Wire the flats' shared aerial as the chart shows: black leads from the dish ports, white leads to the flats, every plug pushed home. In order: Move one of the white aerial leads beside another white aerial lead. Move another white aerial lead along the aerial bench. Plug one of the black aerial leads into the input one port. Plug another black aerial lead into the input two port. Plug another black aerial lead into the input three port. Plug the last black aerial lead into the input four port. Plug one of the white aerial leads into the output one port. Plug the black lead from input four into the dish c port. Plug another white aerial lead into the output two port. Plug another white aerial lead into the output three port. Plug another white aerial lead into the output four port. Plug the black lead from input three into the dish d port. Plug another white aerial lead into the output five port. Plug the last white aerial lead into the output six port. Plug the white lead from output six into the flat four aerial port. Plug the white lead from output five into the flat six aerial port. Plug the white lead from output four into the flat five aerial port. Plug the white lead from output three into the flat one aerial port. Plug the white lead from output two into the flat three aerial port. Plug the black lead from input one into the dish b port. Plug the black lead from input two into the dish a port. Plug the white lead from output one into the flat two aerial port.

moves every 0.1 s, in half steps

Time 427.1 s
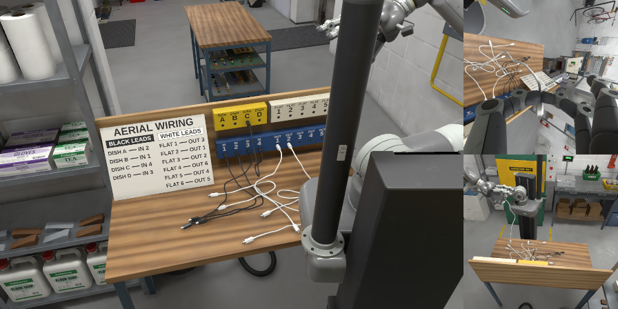C536 R576590487423562483439422486000t500488658i530595676m500508661r470595676e674605433

hold
hold
hold
R472506471498504502500
R446522445499506504500
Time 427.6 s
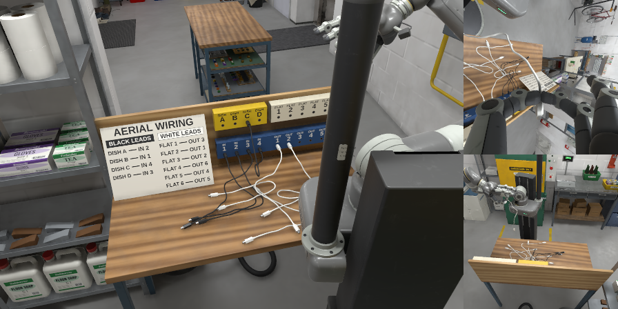C536 R572591483423561484440421488000t500488658i530595676m500508661r470595676e674606432

R448556455499504504500e512554487
R462590485e512568489
R480608512498502502500e507568493
R491612526
R497608537
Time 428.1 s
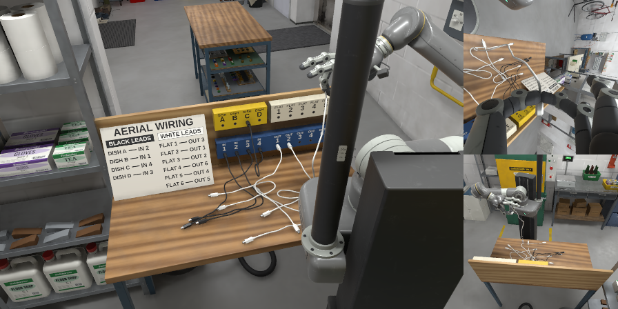C536 R564617483421559485442420489000t500488658i530595676m500508661r470595676e677622429

R500606551502500500500e495546507
R503604569e491540518
R504602581e487534529
R504600583e484532534
R504600581e482530534
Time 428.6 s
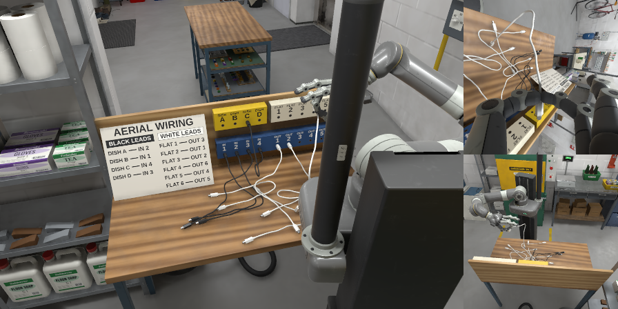C536 R565646503421559485442419489000t500488658i530595676m500508661r470595676e674634435

R505604576e480530534
R506610572e480532533
R504612571e478532533
R503610567e474534534
R504608560e473536530
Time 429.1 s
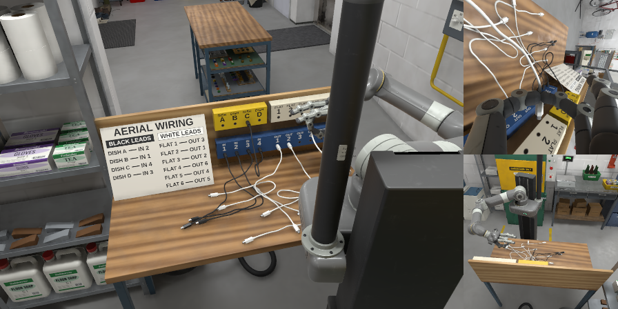C536 R566677523421559484442419489000t500488658i530595676m500508661r470595676e667644445

R504606552e473536528
R503600544e474536523
R502596540e474534522
R502594538e476520525
R501588536e479502529
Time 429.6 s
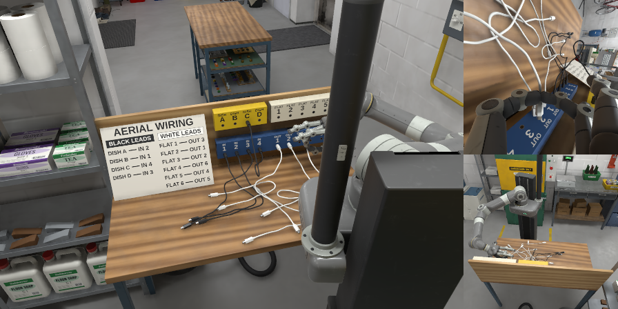C536 R567705534421559485442419489000t500488658i530595676m500508661r470595676e659653453

R498568539e478488535
R496542542502502498500e476488535
R494524540e476494531
R493514534
R496506519502502500500
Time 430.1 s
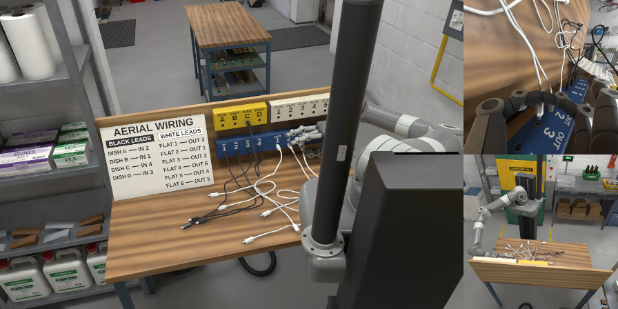C536 R566714545421560485441420489000t500488658i530595676m500508661r470595676e652651463

R499502506
hold
hold
hold
R499500504
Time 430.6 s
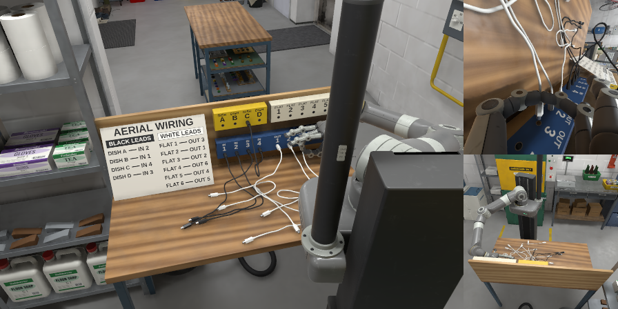C536 R566714545421560486441420489000t500488658i530595676m500508661r470595676e652652463

R498500511
R496500513
R496500511
R498500511
R498500511
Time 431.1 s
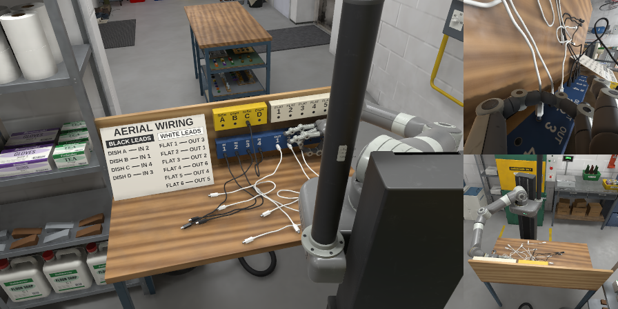C536 R565714548421560486441420489000t500488658i530595676m500508661r470595676e650651466

R502498510502504500500
R508494509504508501500e514494487
R511490512506510501500e517492484
R511490516506510501500e515488491
R512492520504508501500
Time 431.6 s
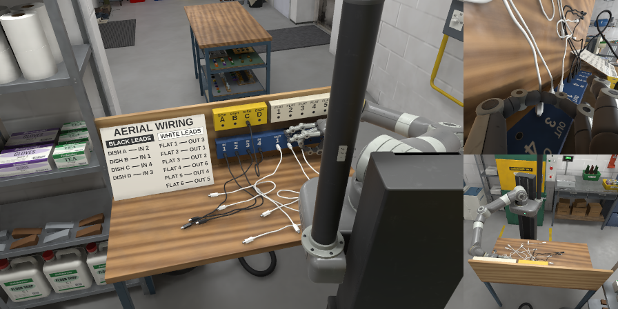C536 R566713549420560493441420490000t500488659i530595676m500508661r470595676e652650464

R511490522504506501500
R507492525
R504496522
R504496520
hold
hold
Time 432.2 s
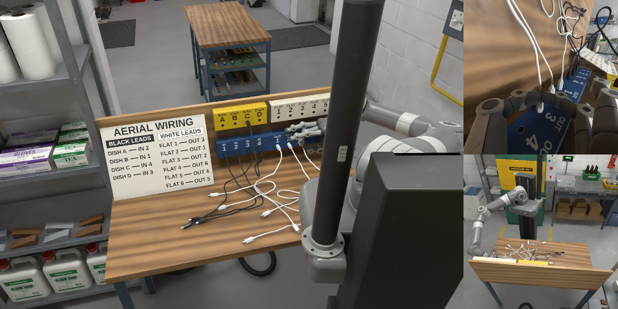C536 R567713551420559494441420490000t500488659i530595676m500508661r470595676e652649464

hold
R503496516
R502498510
R504498507
R503498505
hold
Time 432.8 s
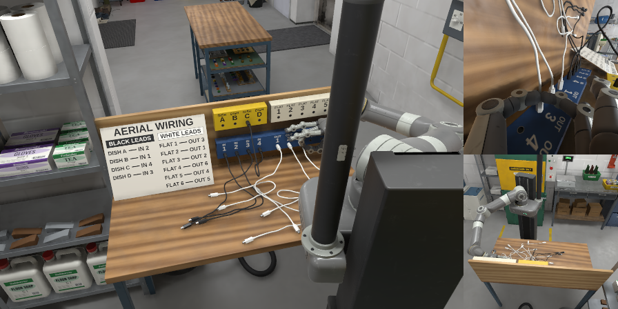C536 R567713551420559495441420490000t500488659i530595676m500508661r470595676e653649463

hold
Rt500513491i500502499m500480486r500502499
Rt500504495i500513494m500492492r500514493
Rt500495498i500519489m500505497r500517491
Rt500491499i500522486m500511499r500520487
Rt500490500i500516489m500512500r500515489
Rt500493501i500512491m500508501r500513490
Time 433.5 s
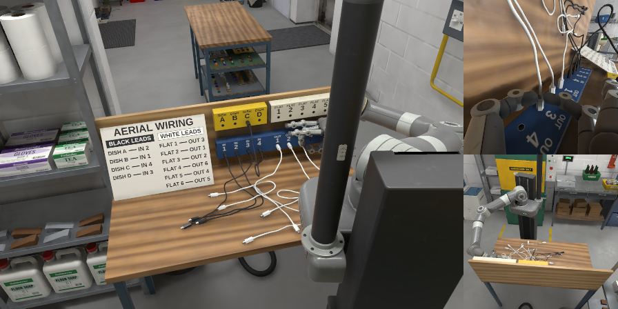C536 R567713552420560495441420490012t500481657i530618662m500517659r470616664e653649463

Rt500497501m500503501r500509493
Ri500503497
R507494495t500501500m500499500
R522484487t500501500r500502498
R533478481500502500500i500503497r500501499
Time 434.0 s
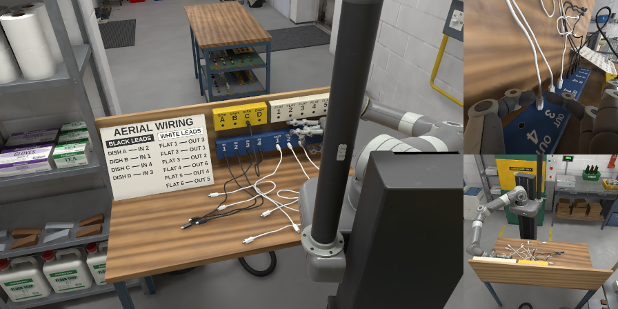C536 R569711550420560496441420490017t500479658i530622660m500519660r470625657e655648462

R534478477500506498500
R527484474500516492500
R518494468499532484500e553486428
R509498464498540480500i500504496e552464433
R504498467498540482500e543432451
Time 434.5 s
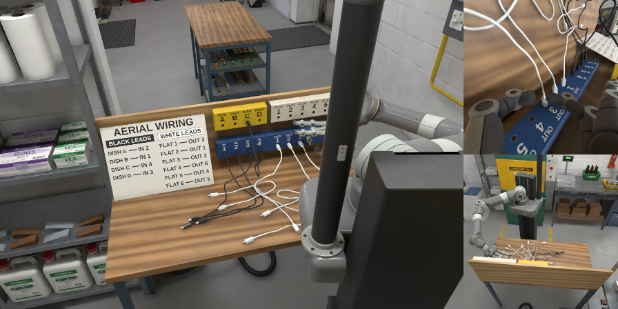C536 R576708543428568512432427505017t500479658i530622659m500519660r470623658e667642447

R502500471496538482500e531408471
R505502473495536485500
R505500473495532487500
R503500475493530487500e495410507
R502500477494530489500e485404517
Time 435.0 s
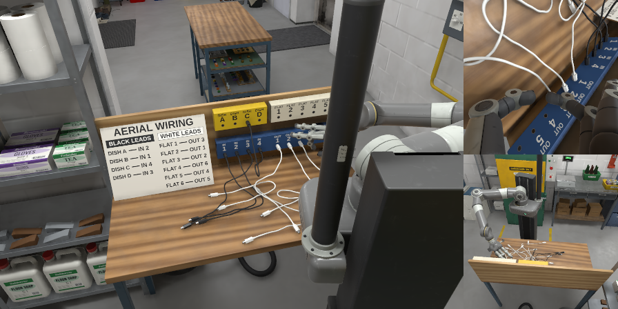C536 R577709535446579530428438532017t500479658i530622659m500519660r470623658e671618443

R502500477494528489500e483416516
R502500477492528489500e479428518
R504502477490532490500e481446516
R503502475490534490500e486464511
R503500475490534490500e486480513
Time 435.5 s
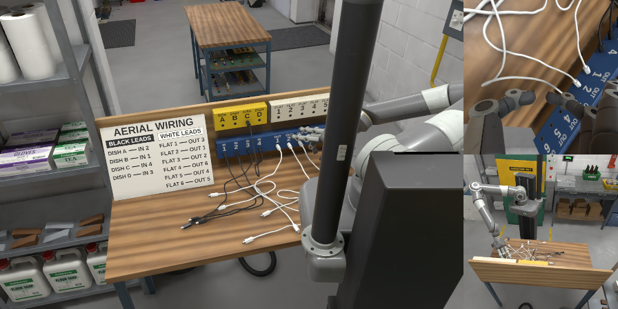C536 R578709529464586537436449557017t500479658i530622660m500519660r470623658e667600447

R503500473490536490500e490488512
R503502465484550489500e482492524
R506502456477564488500e474490536
R507502452475570489500e471490540
R506504450476570493500
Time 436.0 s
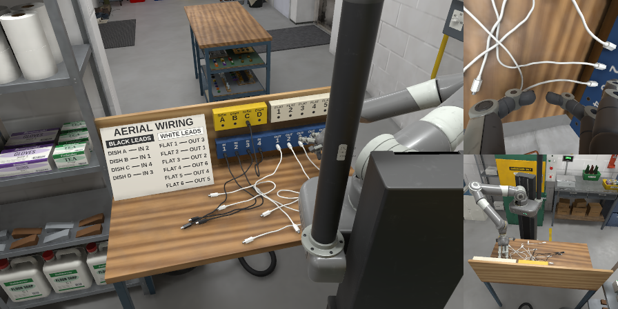C536 R580710518491594533470466589017t500479658i530622660m500519660r470623658e662598453

R508504449475570497500
R511504451473572499500
R508504449476572503500e496520513
R508504447479572506500e508528498
R510504447483572507500e518532486
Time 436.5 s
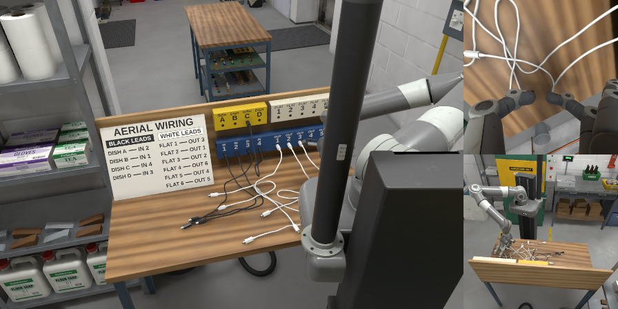C536 R583711504505599512537487592017t500479658i530622660m500519660r470623658e661601457

R512504447487572507500e524536477
R512506447489574508500e528538468
R512506447491572508500e531538461
R511504451495566505500e531540459
R508504458497558505500e523536463
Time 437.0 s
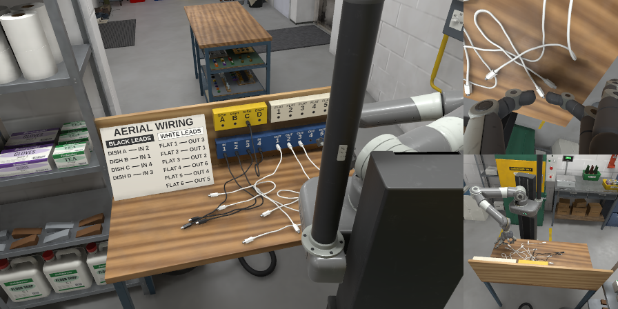C536 R586712489502600501588498548017t500479658i530622660m500519660r470623658e669612447

R504502471497542505500
R502502481498526502500
R500502490500512500500
hold
hold
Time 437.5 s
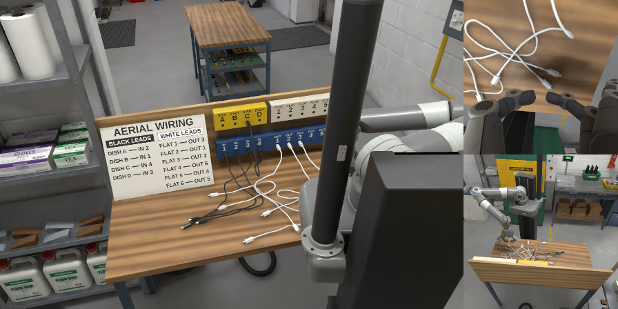C536 R586713484500600500597500526017t500479658i530622660m500519660r470623658e671616442

hold
Re505530493
Re511558482
Re509566482
R500500500500500500500e506572480
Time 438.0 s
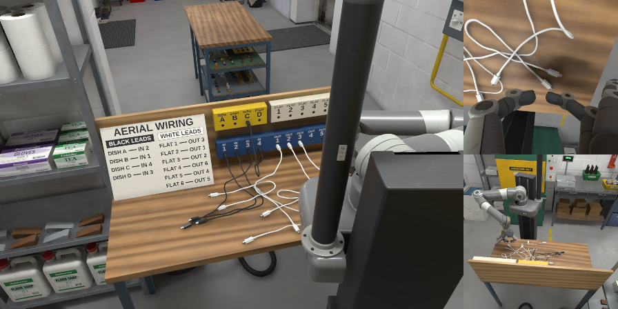C536 R586712484499600500596500526017t500479658i530622660m500519660r470623658e673625439

Re503564483
Re499562486
Re495562487
Re493560487
Re491558487
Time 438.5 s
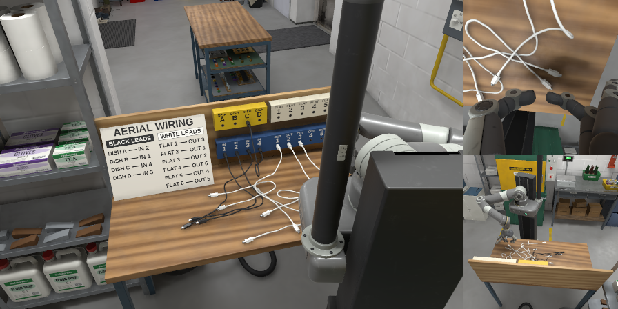C536 R586712484499600500596501526017t500479658i530622660m500519660r470623658e672643434

Re491554487
Re488550490
Re486550491
hold
hold
